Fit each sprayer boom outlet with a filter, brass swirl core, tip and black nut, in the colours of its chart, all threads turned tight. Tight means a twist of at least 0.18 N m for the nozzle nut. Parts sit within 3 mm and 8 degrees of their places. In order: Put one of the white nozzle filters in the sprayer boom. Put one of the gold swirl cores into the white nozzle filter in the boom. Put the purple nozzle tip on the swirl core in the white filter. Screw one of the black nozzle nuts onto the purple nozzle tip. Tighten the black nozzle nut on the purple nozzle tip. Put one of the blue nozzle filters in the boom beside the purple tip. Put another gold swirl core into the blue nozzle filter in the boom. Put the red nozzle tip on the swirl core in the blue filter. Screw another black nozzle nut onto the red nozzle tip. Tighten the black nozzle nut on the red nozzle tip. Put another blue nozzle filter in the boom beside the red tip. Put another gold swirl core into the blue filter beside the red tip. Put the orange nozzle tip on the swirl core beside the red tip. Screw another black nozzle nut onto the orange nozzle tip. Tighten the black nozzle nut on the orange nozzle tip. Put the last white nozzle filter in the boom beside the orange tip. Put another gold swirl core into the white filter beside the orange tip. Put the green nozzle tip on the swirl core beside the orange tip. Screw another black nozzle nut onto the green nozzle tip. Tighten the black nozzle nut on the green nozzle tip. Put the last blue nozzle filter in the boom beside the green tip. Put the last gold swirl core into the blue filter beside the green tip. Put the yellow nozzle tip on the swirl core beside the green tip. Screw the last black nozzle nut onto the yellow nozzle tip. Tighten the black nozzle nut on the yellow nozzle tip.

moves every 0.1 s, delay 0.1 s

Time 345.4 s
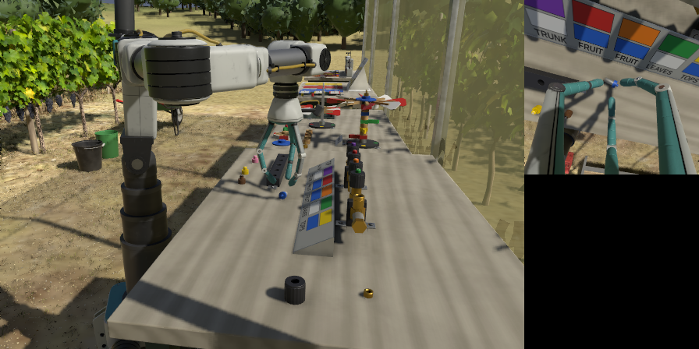C518 R513584493500600500458500409039t500475699i522513700m478513700e465512419

R496501494499548500500
R497500499499558500500
R498499500500563500500
R499499501500564499500
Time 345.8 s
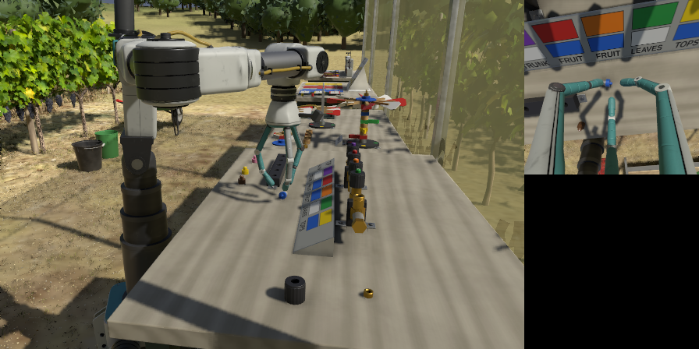C518 R512585490500600500427500432039t500475699i522513700m478513700e462512417

R499499501500565499500
R499499501500564500500
R499498501500565500500
R499498501500565500500
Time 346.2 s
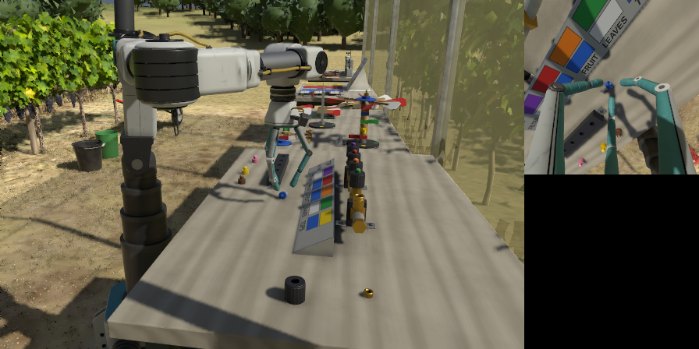C518 R512585490500600500400500506039t500475699i522513700m478513700e462512417

R499499501500565500500
R499499501500564500500
R499499501500564500500
R498499501500565500500
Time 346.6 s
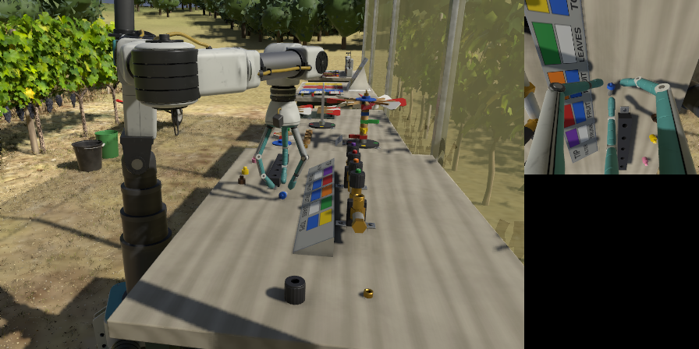C518 R512585490500600500429500571039t500475699i522513700m478513700e462512417

R498499501500565500500
R499498501500565500500
R499499501500561500500
R499499501500544500500
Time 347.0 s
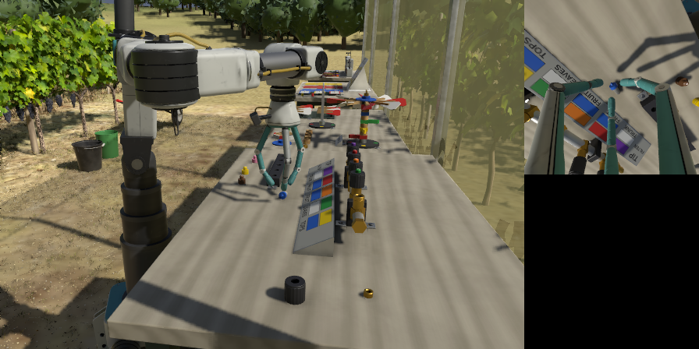C518 R512585490500600500494500600039t500475699i522513700m478513700e462513417

R499499501500525500500
hold
hold
hold
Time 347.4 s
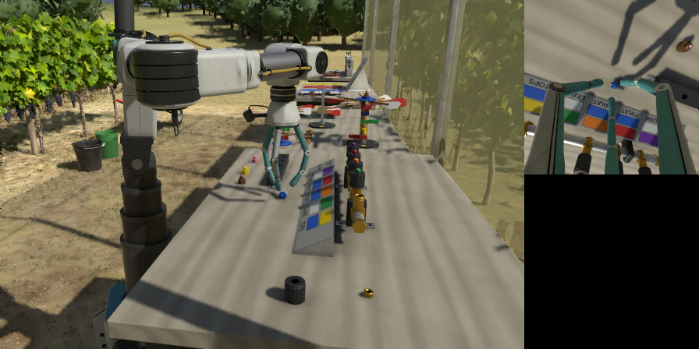C518 R512585490500600500532500595039t500475699i522513700m478513700e462513417

hold
R499501501500502500500m501500500
R499505501500503500500
R499516501500503500500
R499524501
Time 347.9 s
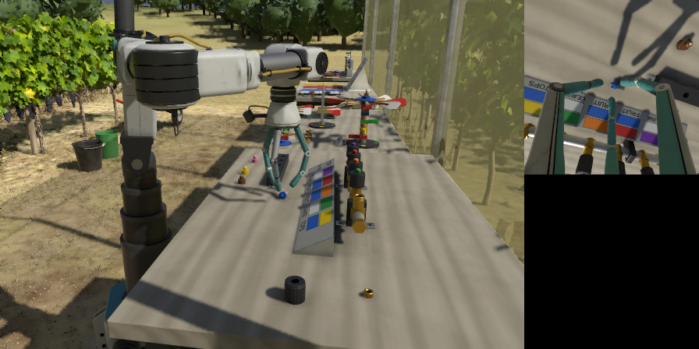C518 R512585490500600500534500594038t500475699i522513700m478513700e462513417

R498522501
hold
hold
R499500501
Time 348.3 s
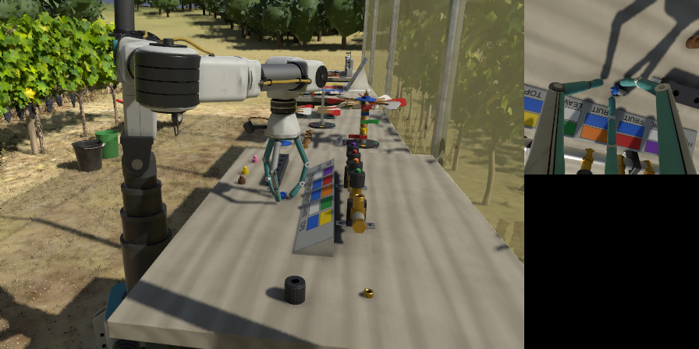C518 R512593490500600500536500593038t500475699i522513700m478513700e462514417

hold
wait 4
Ri495497502m505497502
hold
Ri494496501m505496501
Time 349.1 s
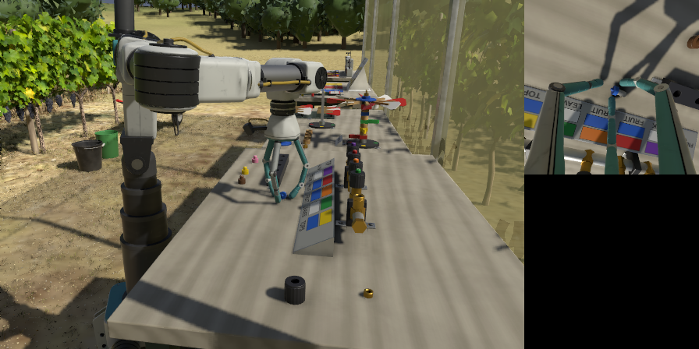C518 R512593490500600500536500593037t500475699i522513700m479513700e462514417

Ri492495499m508495499
Ri491495499m509495499
Ri491495499m509495499
Ri490496498m510496498
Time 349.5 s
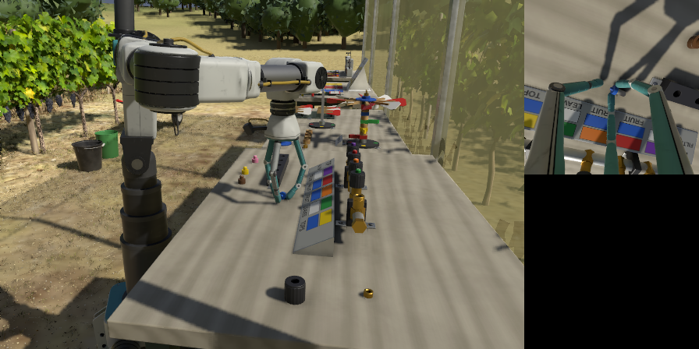C518 R512593490500600500536500593025t500475699i514507701m486507701e462514417

hold
Rm510498497
Ri491499498m509499498
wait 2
R499498501
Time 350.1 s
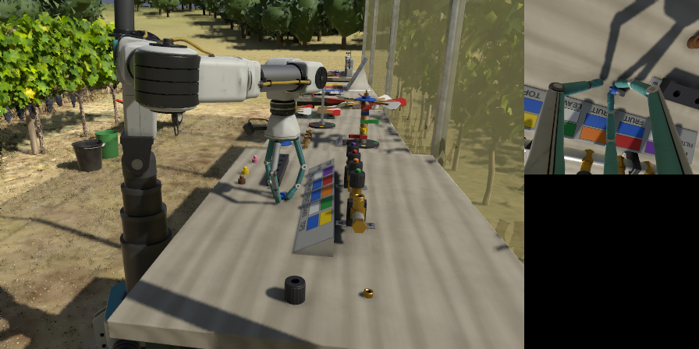C518 R512593490500600500536500593024t500475699i514506702m487505702e462514417

R499497501499499500500
R499495501499494500500
R499494501499488500500
R499493501500482500500
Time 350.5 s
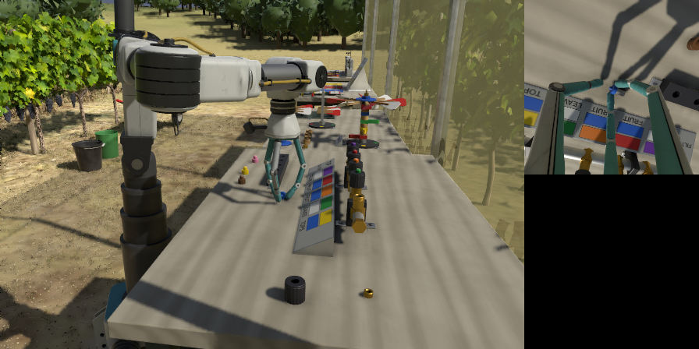C518 R512592490500600500534500594024t500475699i514506702m487505702e462514417

R499493501500478500500
R499493501500475500500
R499493501500475500500
R499492501500474500500
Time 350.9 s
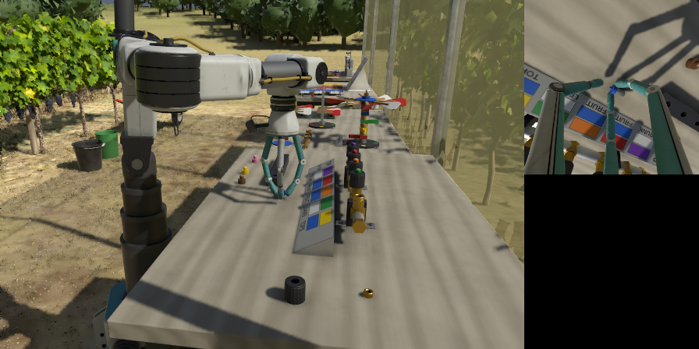C518 R512590490500600500509500600024t500475699i514506702m487505702e462514417

R499492501500475500500
R499492501500475500500
R498493501500475500500
R498493501500474500500
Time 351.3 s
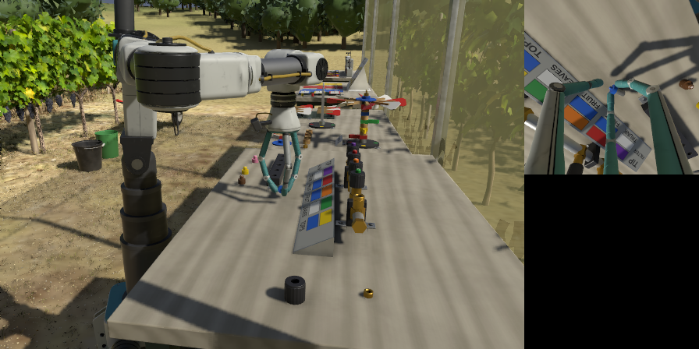C518 R512588490500600500484500599024t500475699i514506702m487505702e462514417

R498493501500474500500
R499492501500475500500
R499492501500475500500
R499492501500475500500
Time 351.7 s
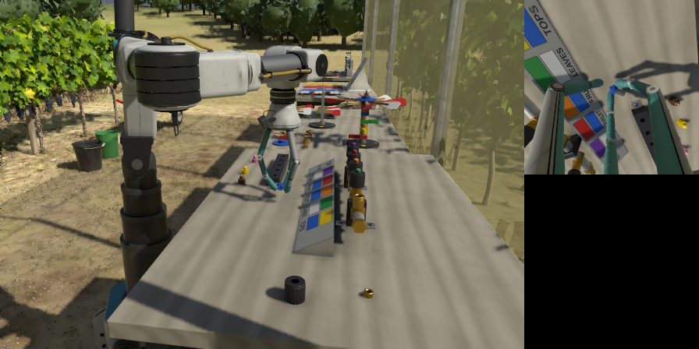C518 R512586490500600500453500588024t500475699i514506702m487505702e462513417

R499493500500474500500
R498493500500474499500
R498493500500475500500
R497492501500475500500
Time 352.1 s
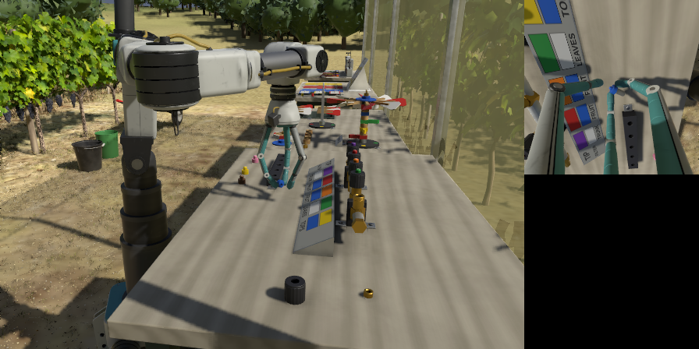C518 R512584490500600500429500571024t500475699i514506702m487505702e462513417

R498492501500475500500
R498493501500475500500
R498493501500475500500
R498493500500474500500
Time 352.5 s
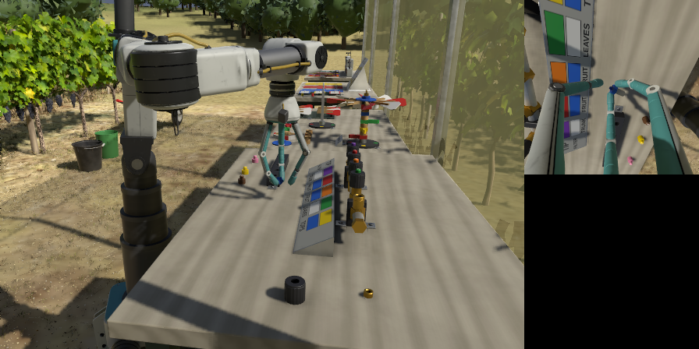C518 R511582490500600500412500548024t500475699i514506702m487505702e462513417

R498493500500474500500
R498493500500475500500
R497492501500475500500
R497492501500475500500
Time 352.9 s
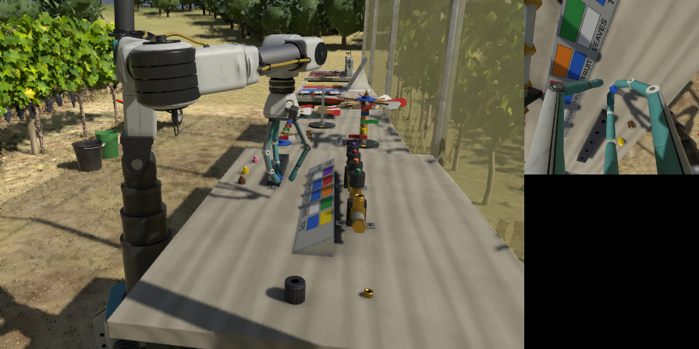C518 R511580490500600500402500521024t500475699i514506702m487505702e461513417

R497493501500476500500
R498495501500482500500
hold
R499498501
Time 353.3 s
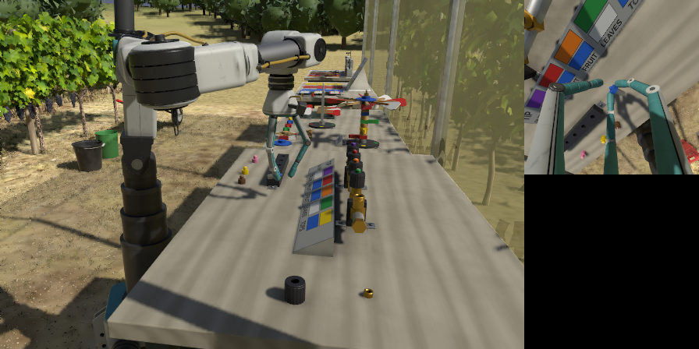C518 R511579490500600500400500496024t500475699i514506702m487505702e461513417

hold
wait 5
R499498501500499499500
R498497500500492499500
R498495500500484499500
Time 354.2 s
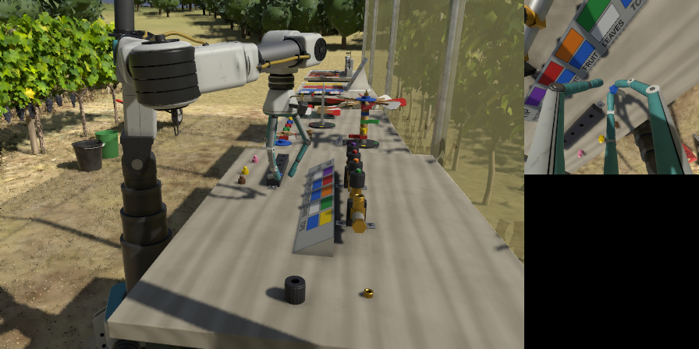C518 R511578490500600500400500495024t500475699i514506702m487505702e461513417

R497493500499478500500
R497493500499476500500
R497494501500475500500
R498496500501476499500
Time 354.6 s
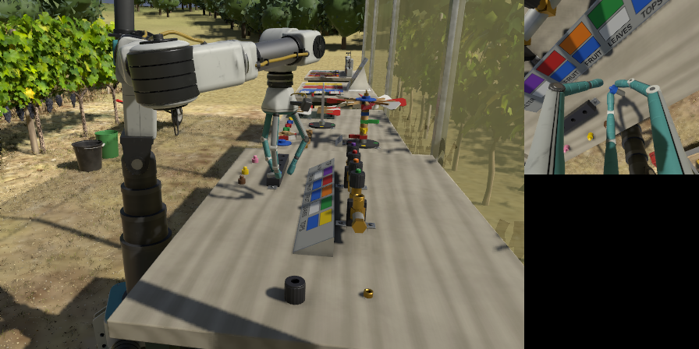C518 R510577490500600500403500478024t500475699i514506702m487505702e461512417

R497498500503483494500
R496499499506490487500
R494500498508496483500
R493500498510499480500
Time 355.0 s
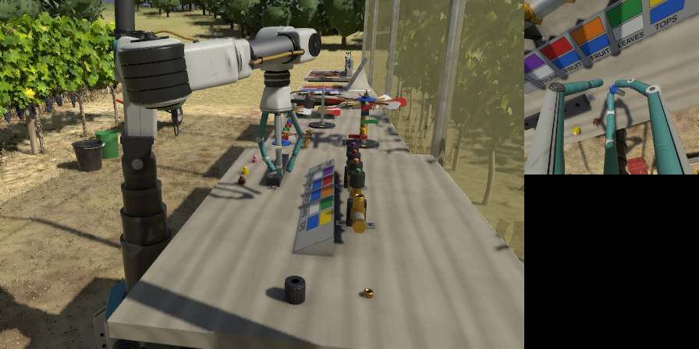C518 R510576490503600502411504455024t500475699i514506702m487505702e456511415

R494501499510500480500
R495502499511500480500
R495503499511500480500
R495503499511500480500
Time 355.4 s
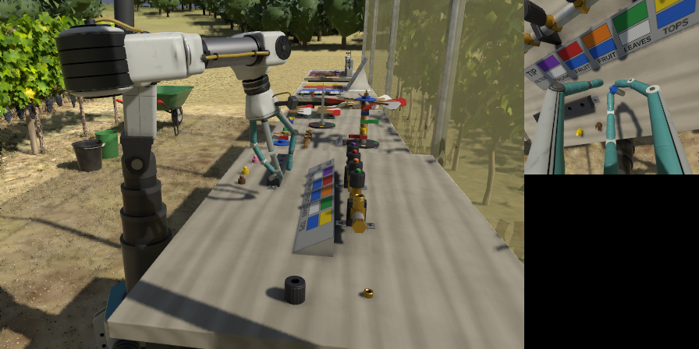C518 R510577489527595514416530455024t500475699i514506702m487505702e435507411

R495504499511500480500
R495505500511500480500e429495510
R495506500511500480500
R496506500511500479500
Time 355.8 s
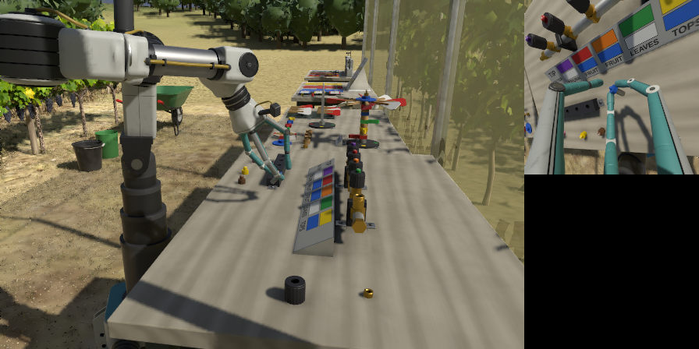C518 R510578489547585525425553460024t500475699i514506702m487505702e412503412

R496507500511500479500
R496508501511500480500
R497509501510500480500
R498509501510500480500
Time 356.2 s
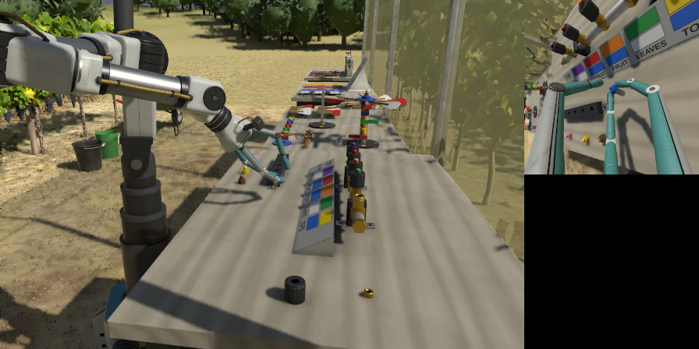C518 R510580490565568534440573468024t500475699i514506702m487505702e393503417

R498510500510500479500e523465496
R498512499510500480500e541468491
R499513499510501480500e544486487
R499513501511500479500e537512487
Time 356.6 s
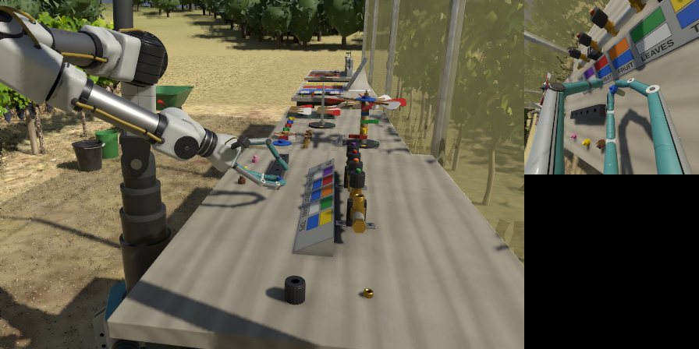C518 R510582489578547541458588478024t500474699i514506702m487505702e394497417

R498513502511500479500e532527487
R497512502510500480500e530534489
R498509502507500486500e523526492
hold
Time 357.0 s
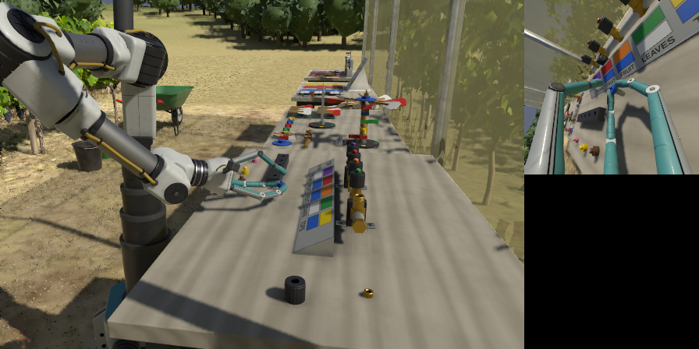C518 R510585489586523545479597489024t500474699i514506702m487505702e405503413

hold
hold
hold
hold
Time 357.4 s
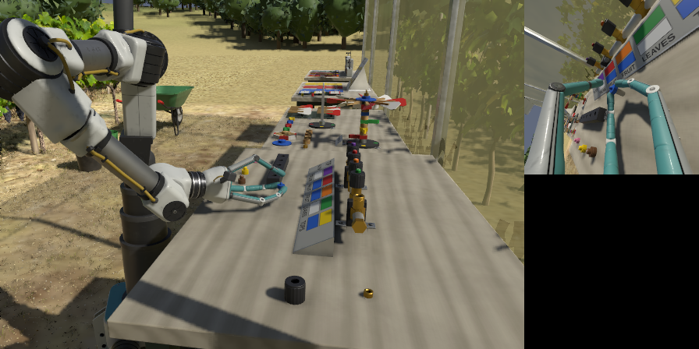C518 R510586490587516546486599492024t500475699i514506702m487505702e408507412

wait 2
R500501501
R500504501
R500506501
R500506501
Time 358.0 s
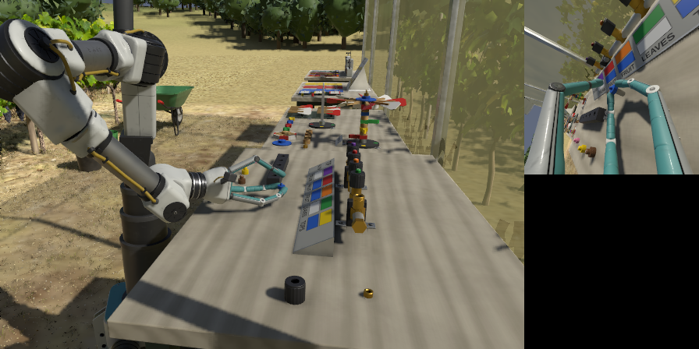C518 R510586490587516546486599492024t500475699i514506702m487505702e408507412

R499507501e512502498
R499506501e513501498
hold
hold
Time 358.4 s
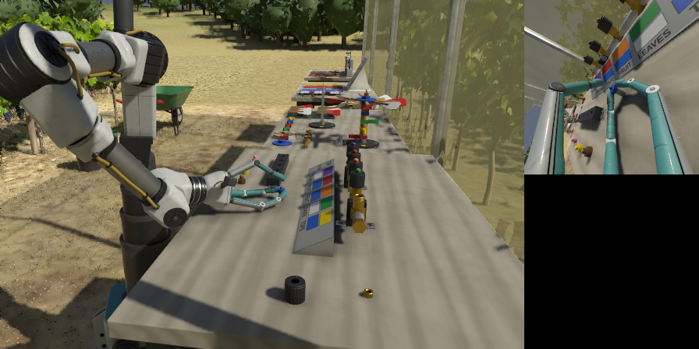C518 R510589490587516546486599492024t500475699i514506702m487505702e411508412

hold
hold
hold
Ri495500499m505500499
R500499501i499500500m501500500e508496499
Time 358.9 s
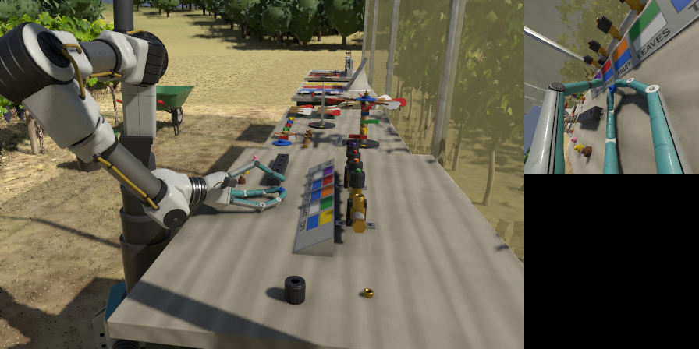C518 R510589490587516546486599492023t500475699i514505702m487504702e412508411

Rt500499500i501501500m499501500e508496499
Rt500498500i501501500m499501500
Rt500497500i502502500m498502500
Rt500497500i502502500m498502500
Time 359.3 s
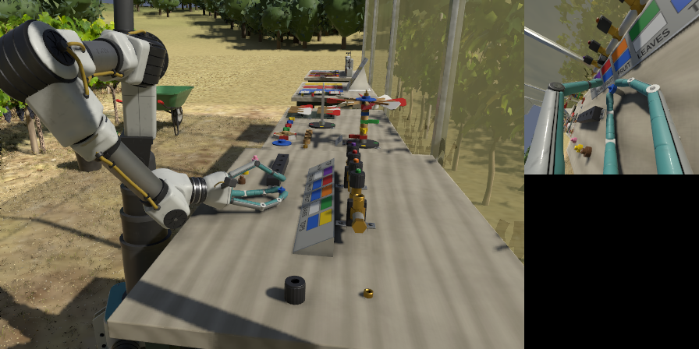C518 R510589490587516546486599492027t500473699i516505702m485505702e414508411

Rt500493500i507505499m493506499
Rt500493500i510508498m490508498
Rt500496500i508507498m492507498
Rt500501500i503504499m496504499
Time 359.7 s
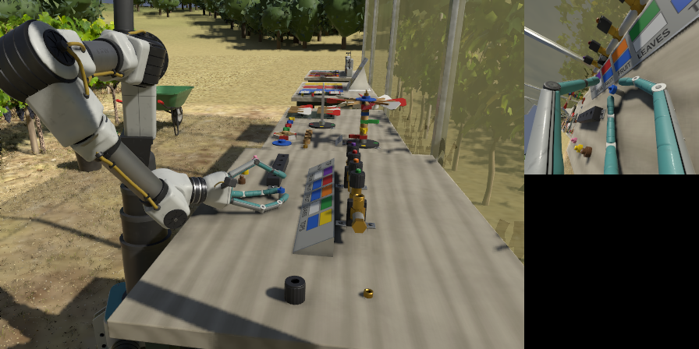C518 R510589490587516546486599492045t500466699i523512701m477511701e414508411

R499493502t500504500m500501499
R499484502t500504500
R499476501t500504500
R499471501t500504500i499500499
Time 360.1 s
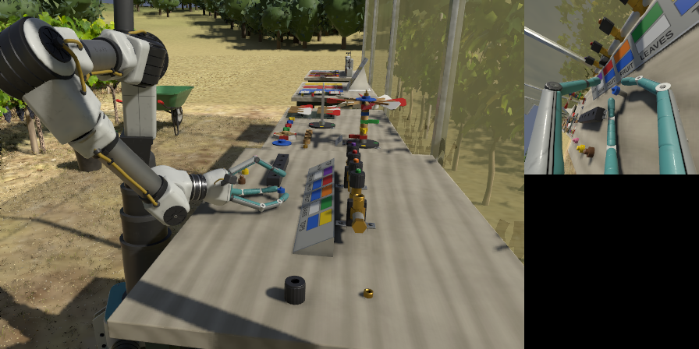C518 R510587490587516546486599492045t500469699i525514700m476513699e413507411

R500473501498500503500
R500481501495500509500
R501488501492500515500e479469510
R501492502491500518500e481470510
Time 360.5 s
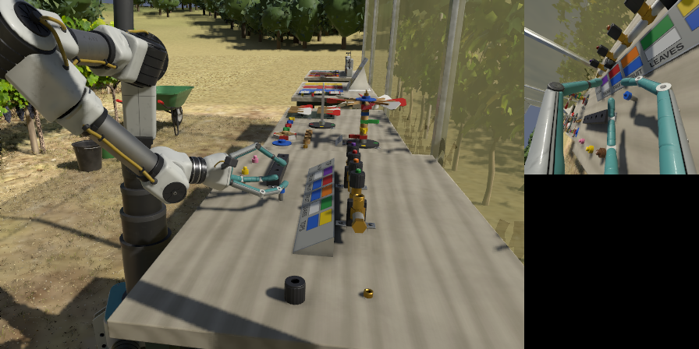C518 R511579490586522545480597489042t500473699i524514699m476513699e406499413

R501494502490500519500
R501495502489500520500e487481509
R501495504490500519500e499478506
R501495504491500518500e519465505
